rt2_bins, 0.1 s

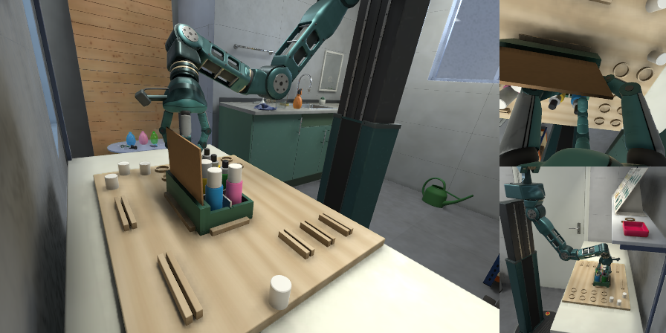R 528 191 989, 0 1 -100, -1 -100 -1, 37, tips 0 -27 152, 23 13 153, -23 13 153. Base. Camera 536 728 1158, -27 -89 -35, -96 27 8

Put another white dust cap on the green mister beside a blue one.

0 128 128 128 128 128 128 190 128 128 128 128 128 128 128 128 128 128 128 128
